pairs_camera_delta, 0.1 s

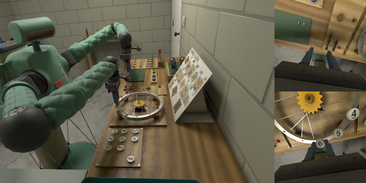R -117 45 955, 9 87 48, -9 49 -87, 29. L -61 -160 1198, 8 87 48, -8 49 -87, 45. Base. Camera 559, -8 -87 -48

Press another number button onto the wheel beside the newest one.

R: position x=+0 y=+6 z=+2 grip=-29 | L: position x=+0 y=+0 z=+0 rotation rx=+0.1 ry=+0.0 rz=+0.0 | base forward=+0 left=+0 turn_left=+0.0
